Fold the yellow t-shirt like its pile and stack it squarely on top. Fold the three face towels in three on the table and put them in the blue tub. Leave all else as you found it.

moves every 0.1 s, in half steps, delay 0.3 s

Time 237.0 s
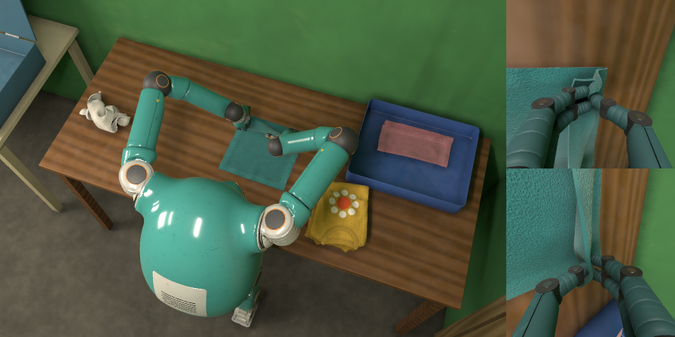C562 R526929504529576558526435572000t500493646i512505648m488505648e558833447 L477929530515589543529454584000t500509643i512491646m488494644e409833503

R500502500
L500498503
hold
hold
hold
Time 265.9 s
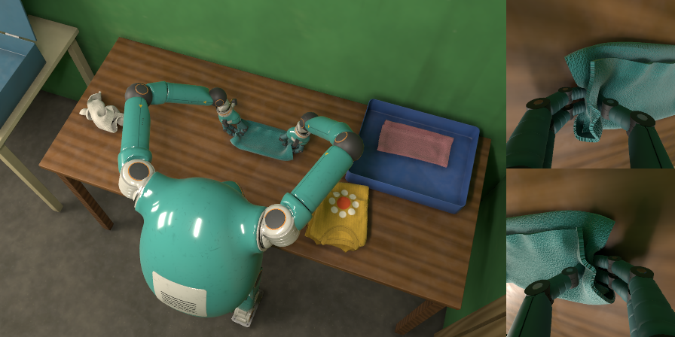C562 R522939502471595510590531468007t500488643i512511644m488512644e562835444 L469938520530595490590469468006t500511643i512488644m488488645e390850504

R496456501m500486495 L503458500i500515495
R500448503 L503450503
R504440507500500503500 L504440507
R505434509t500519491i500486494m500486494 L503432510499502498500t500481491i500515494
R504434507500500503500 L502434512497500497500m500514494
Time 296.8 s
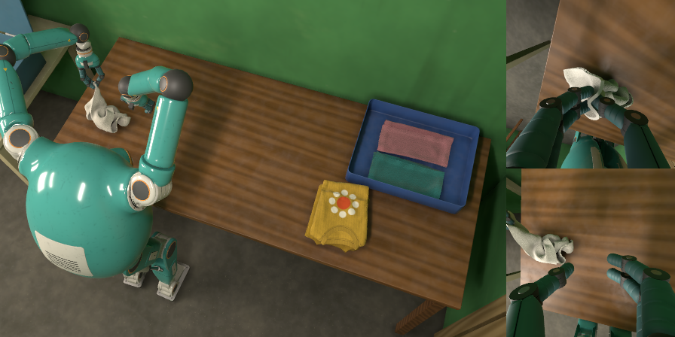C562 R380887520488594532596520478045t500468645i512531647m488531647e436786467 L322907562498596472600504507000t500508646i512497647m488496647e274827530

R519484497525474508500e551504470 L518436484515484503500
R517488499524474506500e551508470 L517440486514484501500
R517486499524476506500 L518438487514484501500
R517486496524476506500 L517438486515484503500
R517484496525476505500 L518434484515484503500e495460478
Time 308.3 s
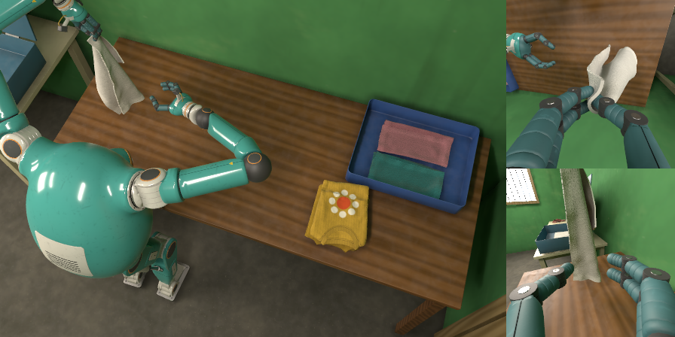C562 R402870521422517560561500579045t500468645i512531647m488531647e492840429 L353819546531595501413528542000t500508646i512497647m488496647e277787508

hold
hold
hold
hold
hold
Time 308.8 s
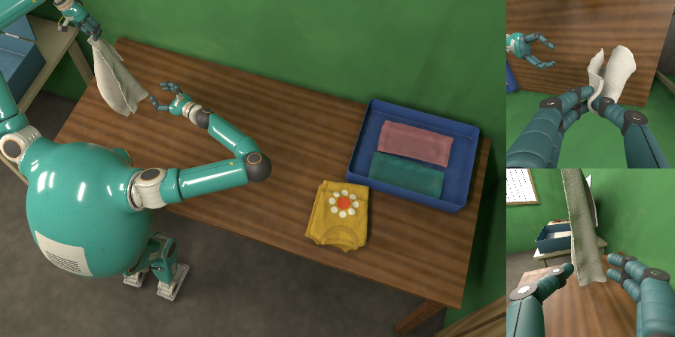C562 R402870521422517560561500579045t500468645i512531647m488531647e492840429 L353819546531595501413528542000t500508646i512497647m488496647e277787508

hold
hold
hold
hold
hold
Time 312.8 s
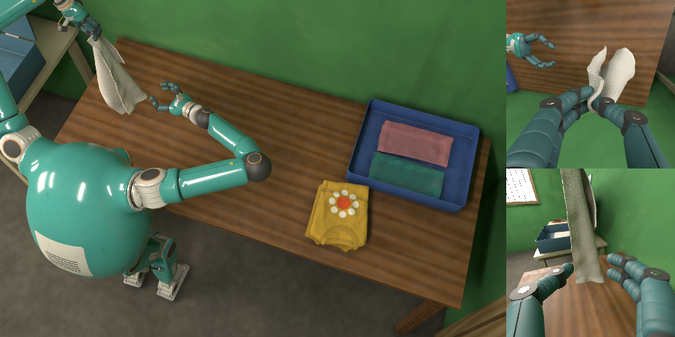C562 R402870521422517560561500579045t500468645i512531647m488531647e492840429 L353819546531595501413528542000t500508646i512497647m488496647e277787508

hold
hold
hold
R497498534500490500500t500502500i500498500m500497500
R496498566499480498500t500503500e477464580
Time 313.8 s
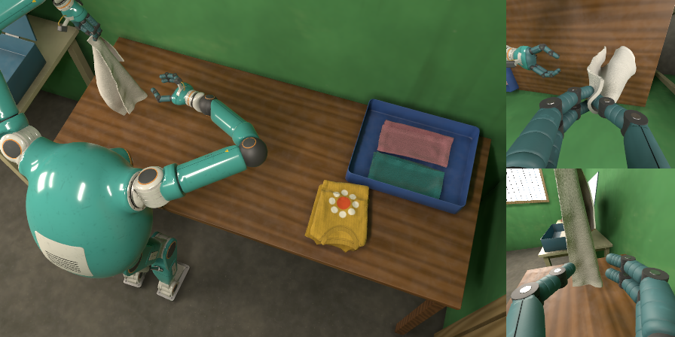C562 R401870532415518550551500586039t500472645i512528646m488528646e487834443 L353818546531595501413528542000t500508646i512497647m488496647e277787508

R451500560499480496500e428476585
R440496553499482496500e421478580
R439498552499484496500e414484575
R440500553500484494500e408494573
R445500549500484494500e413506564
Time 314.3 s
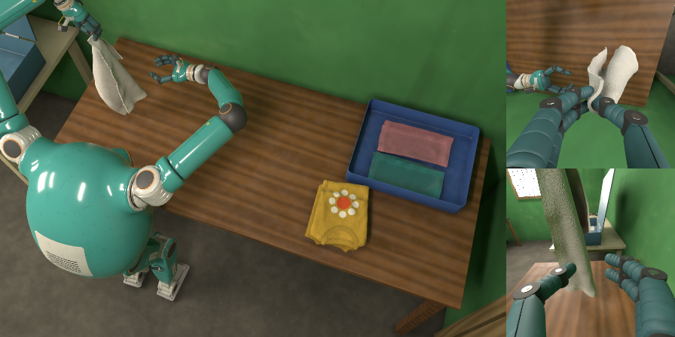C562 R395870550407522530531500595040t500471646i512528646m488528647e471826468 L353819546531595501413528542000t500508646i512497647m488496647e277787508

R465502530500490497500
R489498512
R501496502
hold
hold
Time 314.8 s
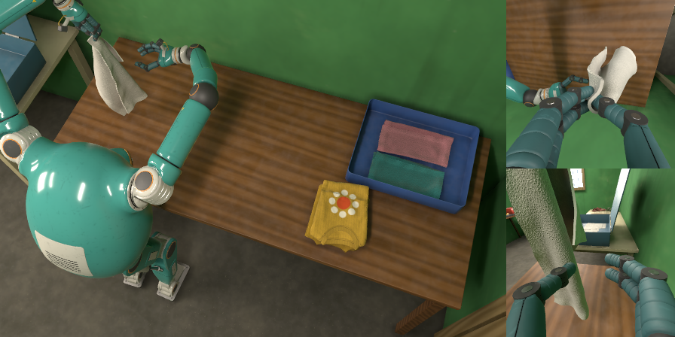C562 R381871562405526516516500599040t500471646i512528646m488528647e450826485 L353819547531595501413528541000t500508646i512497647m488496647e277787508

hold
hold
hold
hold
hold
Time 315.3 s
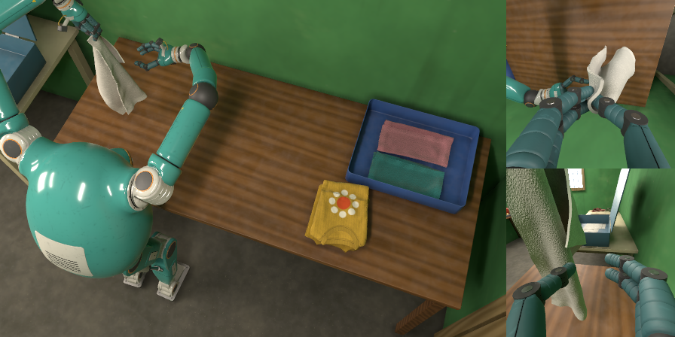C562 R381870563405526516517500599040t500471646i512528646m488528647e450826485 L353819547531595501413528542000t500508646i512497647m488496647e277787508

hold
hold
hold
hold
hold
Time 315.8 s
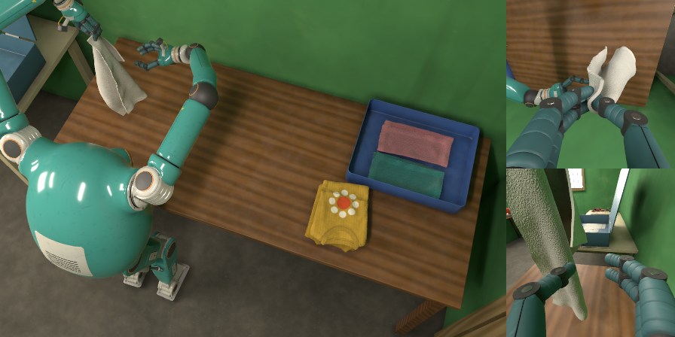C562 R381870563405526516517500599040t500471646i512528646m488528647e450826485 L353819546531595501413528542000t500508646i512497647m488496647e277787508

hold
hold
hold
hold
hold
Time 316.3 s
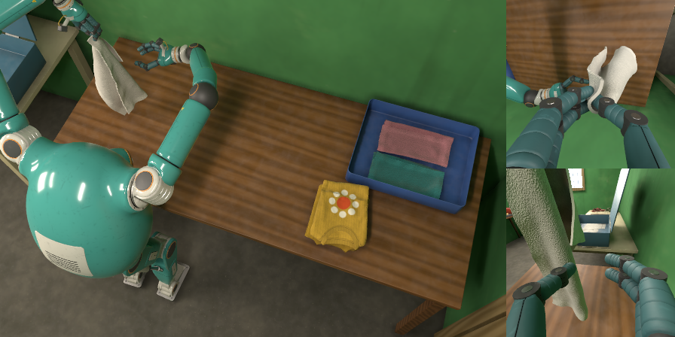C562 R381870562405526516517500599040t500471646i512528646m488528647e450826485 L353819546531595501413528542000t500508646i512497647m488496647e277787508

hold
hold
hold
hold
hold
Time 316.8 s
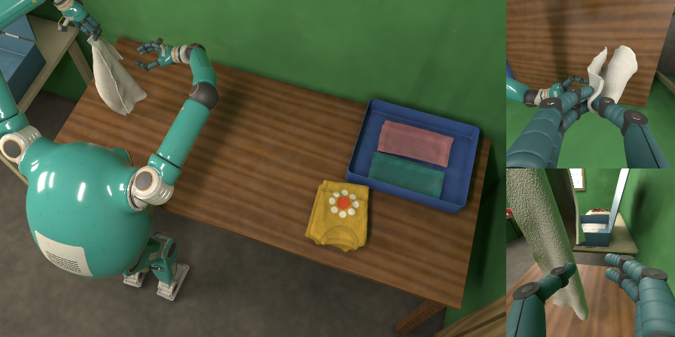C562 R381870562405526516517500599040t500471646i512528646m488528647e450826485 L353819546531595501413528542000t500508646i512497647m488496647e277787508

hold
hold
hold
hold
hold
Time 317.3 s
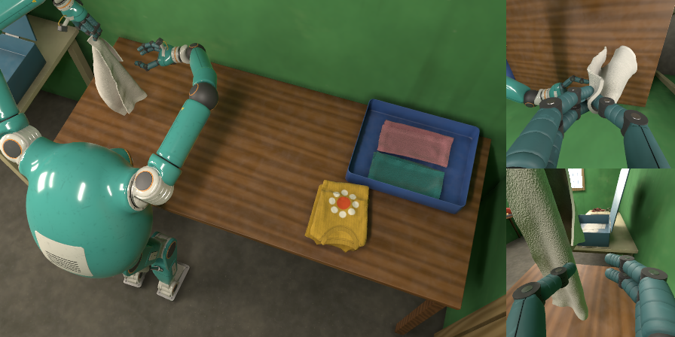C562 R381870562405526516517500599040t500471646i512528646m488528647e450826485 L353819546531595501413528542000t500508646i512497647m488496647e277787508

hold
hold
hold
hold
hold
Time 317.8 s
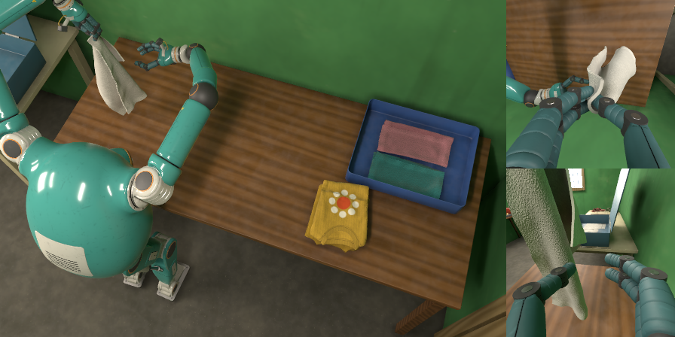C562 R381870562405526516517500599040t500471646i512528646m488528647e450826485 L353819546531595501413528542000t500508646i512497647m488496647e277787508

hold
hold
hold
R496494501t500493500i500507500m500507500
R491486502499502498500t500484500i500516500m500516500
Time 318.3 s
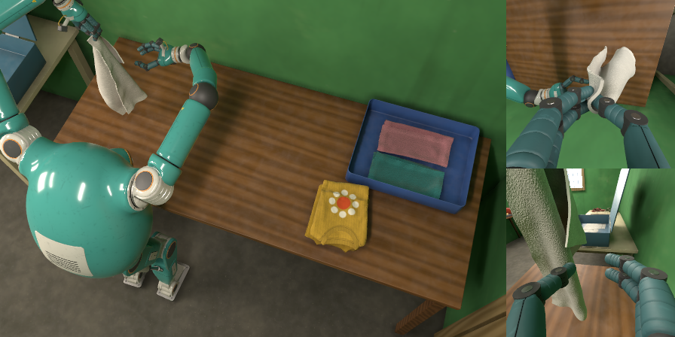C562 R381870562405526516517500599040t500471646i512528646m488528647e450826485 L353819546531595501413528542000t500508646i512497647m488496647e277787508

R488482502t500477500i500523500m500523500
R488482502t500481500i500520500m500520500
R488484502499500498500
R490484503500502497500
R490484503
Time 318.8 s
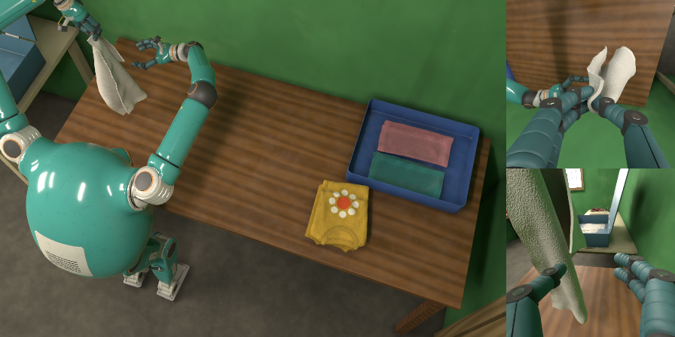C562 R379867563405527517518500598074t500454646i512544647m488545647e449824485 L353818546531595501413528542000t500508646i512497647m488496647e277787508

R490482503
R490482503499502498500
R490484503
R488484502
R490484501502502499500
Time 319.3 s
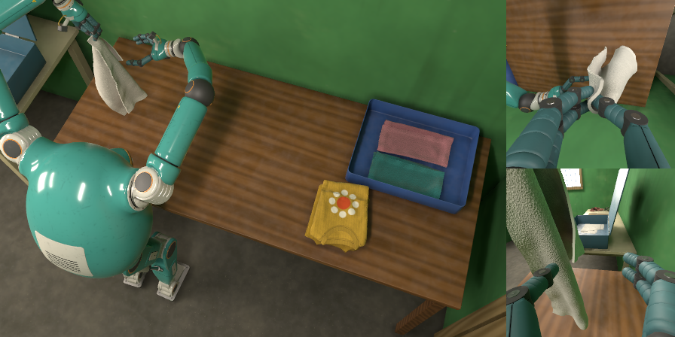C562 R376863564406528518519500598089t500446646i512553647m488553647e447821485 L353819546531595501413528542000t500508646i512497647m488496647e277787508

R493488501
R498496501
hold
hold
hold
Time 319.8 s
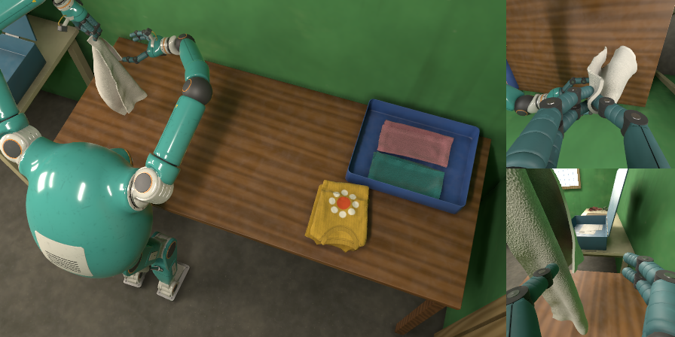C562 R374859564406529519520499598090t500446646i512553647m488553647e446817484 L353818546531595501413528542000t500508646i512497647m488496647e277787508

hold
hold
hold
hold
hold
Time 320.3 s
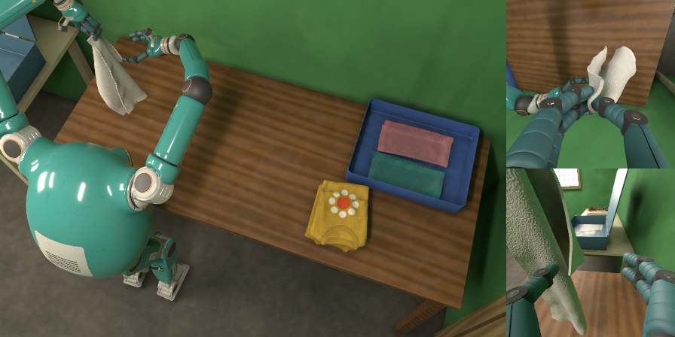C562 R374859564406529519520499598090t500446646i512553647m488553647e446818484 L353819546531595501413528542000t500508646i512497647m488496647e277787508

hold
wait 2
R490494503
R478488505
R474486506
R474488506
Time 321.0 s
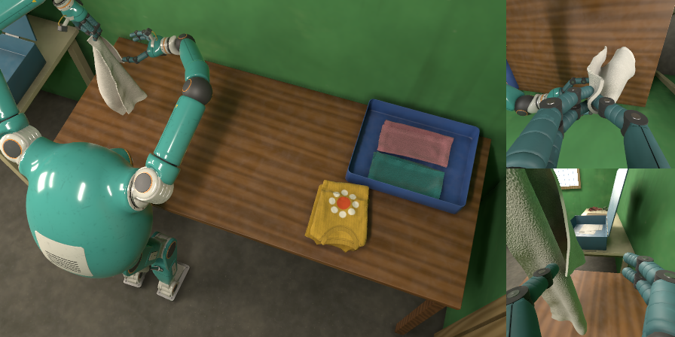C562 R374859564406529519520499598090t500446646i512553647m488553647e446818484 L353819546531595501413528542000t500508646i512497647m488496647e277787508

R471494509
R465502514
R463506518
R467508517
R484514509
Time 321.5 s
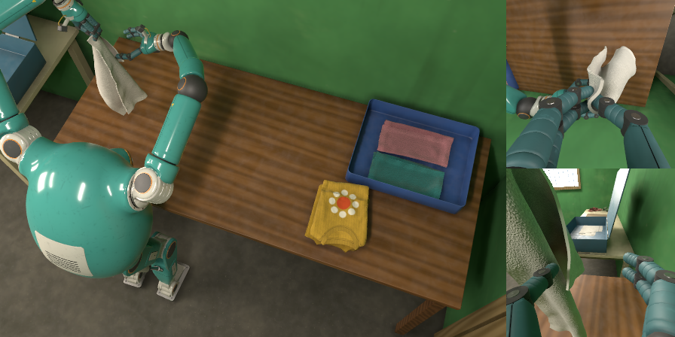C562 R368856566406529519520499598090t500446646i512553647m488553647e441817486 L353818546531595501413528542000t500508646i512497647m488496647e277787508

R500522500
R509526495
R510524497
R507516499
hold
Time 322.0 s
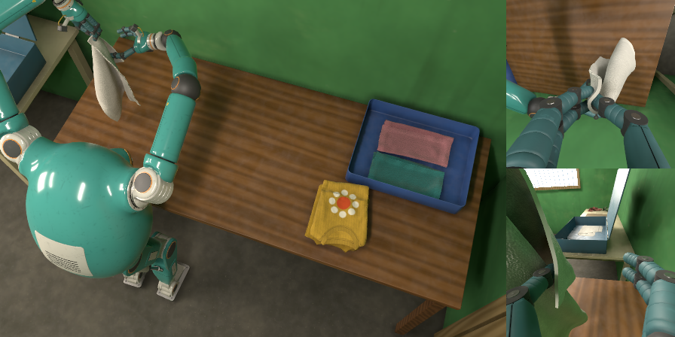C562 R362860569406529519520499598090t500446646i512553647m488553647e436820489 L353819546531595501413528542000t500508646i512497647m488496647e277787508

R500500500
hold
hold
hold
hold
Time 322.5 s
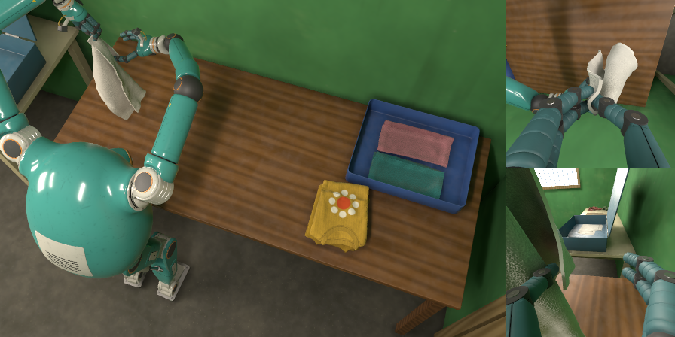C562 R363863569406529519520499598090t500446646i512553647m488553647e438822490 L353819546531595501413528542000t500508646i512497647m488496647e277787508

hold
hold
hold
hold
hold
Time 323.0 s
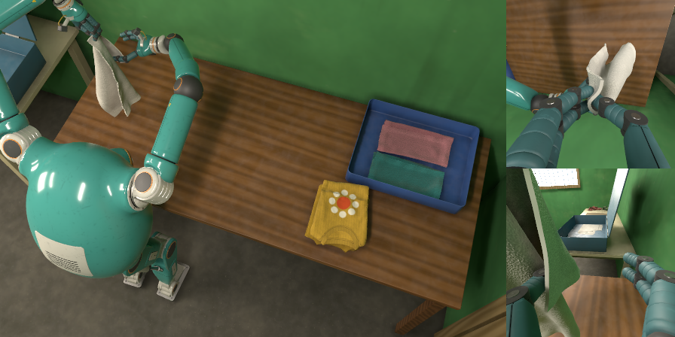C562 R363863569406529519520499598090t500446646i512553647m488553647e438822490 L353819546531595501413528542000t500508646i512497647m488496647e277787508

hold
hold
hold
hold
hold
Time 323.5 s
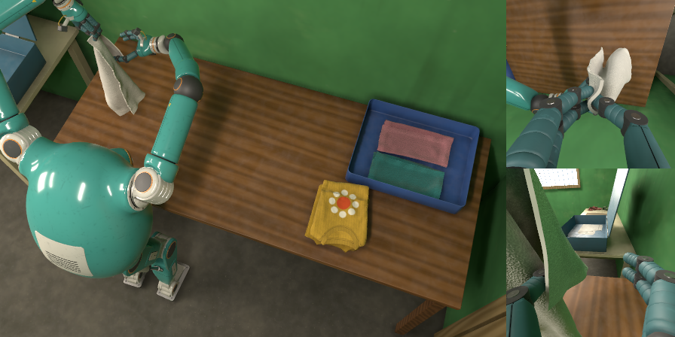C562 R363863569406529519520499598090t500446646i512553647m488553647e438822490 L353819546531595501413528542000t500508646i512497647m488496647e277787508

hold
hold
hold
hold
hold
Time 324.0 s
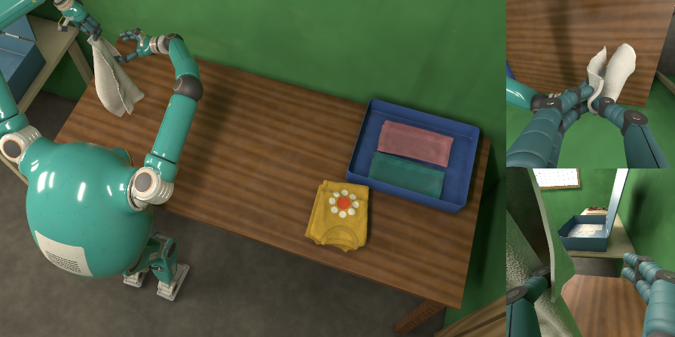C562 R363863569406529519520499598090t500446646i512553647m488553647e438822490 L353819546531595501413528542000t500508646i512497647m488496647e277787508

hold
hold
hold
hold
hold
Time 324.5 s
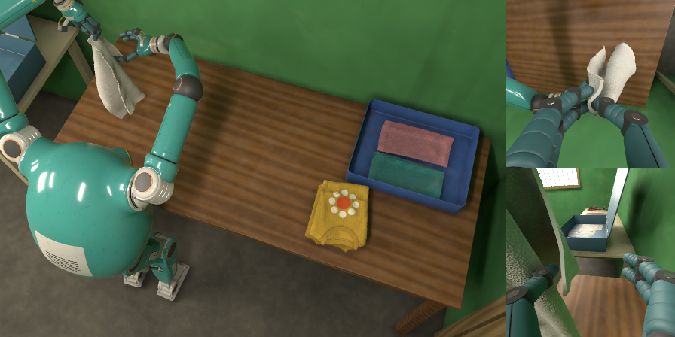C562 R363863569406529519520499598090t500446646i512553647m488553647e438822490 L353819546531595501413528542000t500508646i512497647m488496647e277787508

hold
hold
hold
hold
hold
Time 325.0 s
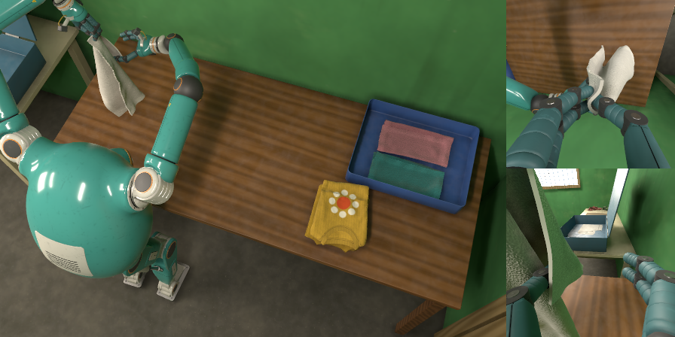C562 R363863569406529519520499598090t500446646i512553647m488553647e438822490 L353819546531595501413528542000t500508646i512497647m488496647e277787508

hold
hold
hold
hold
hold
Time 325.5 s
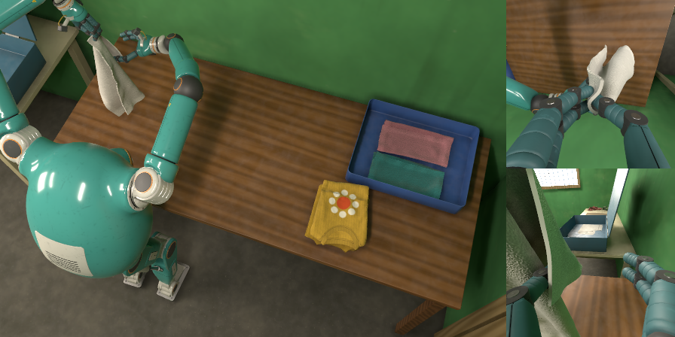C562 R363863569406529519520499598090t500446646i512553647m488553647e438822490 L353819546531595501413528542000t500508646i512497647m488496647e277787508

hold
hold
hold
hold
Rt500503500i500499500m500499500
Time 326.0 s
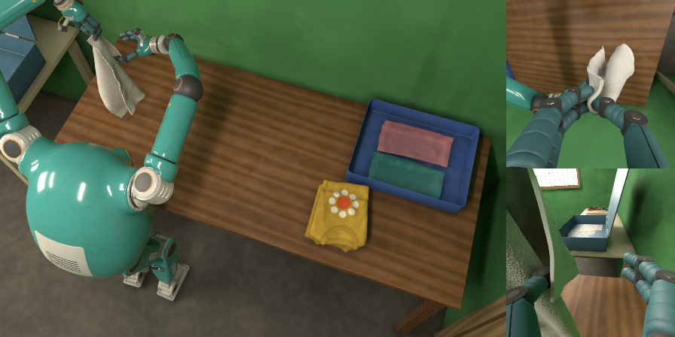C562 R363863569406529519520499598090t500446646i512553647m488553647e438822490 L353819546531595501413528542000t500508646i512497647m488496647e277787508

Rt500508500i500495500m500495500
Rt500503500i500498500m500499500
Rt500507500i500495500m500495500
Rt500497500i500499500m500499500
R499500498t500506500i500493500m500493500
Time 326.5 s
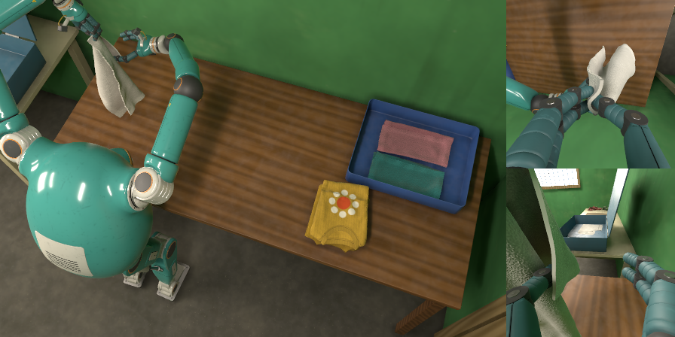C562 R363863569406529519520499598086t500449646i512552647m488552647e438822490 L353819546531595501413528542000t500508646i512497647m488496647e277787508

Rt500498500i500497500m500497500
R497498497t500503500i500496500m500496500
Rt500510499i500491500m500492500
R499500496t500502499i500498500m500497500
Rt500501500i500497500m500496500
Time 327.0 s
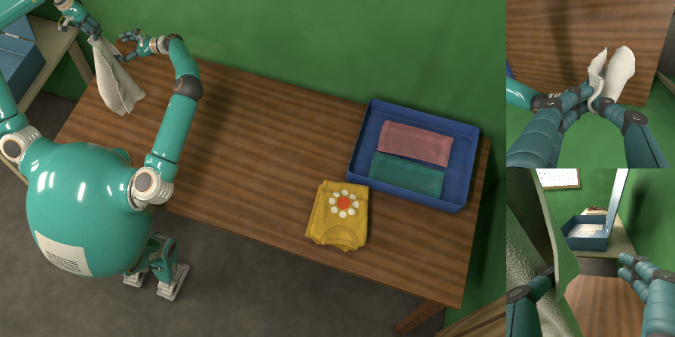C562 R363863569406529519520499598075t500454646i512546647m488546647e438822489 L353819546531595501413528542000t500508646i512497647m488496647e277787508

R499500498t500499500
R499500498t500502500i500498500
R497500497t500511499i500492499m500493499
R499500496t500505500i500495500m500495500
R499500496t500503500i500497500m500497500
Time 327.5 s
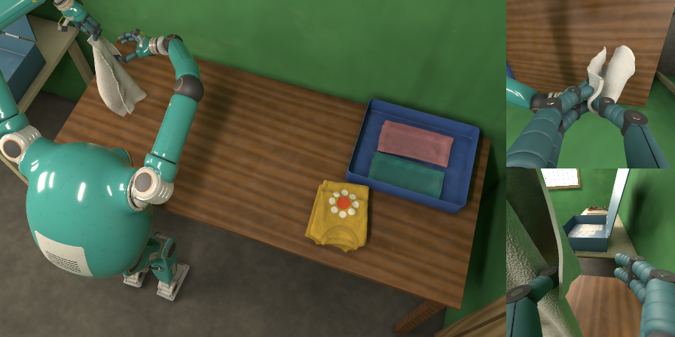C562 R363863568406529519520499598067t500457646i512541647m488541647e438821489 L353819546531595501413528542000t500508646i512497647m488496647e277787508

Rt500509498i500492499m500492499
R497500497t500502500i500498500m500498500
R497500497t500509499i500493499m500493499
R499500496t500500501i500498501m500498501
Rt500503501i500496501m500496501
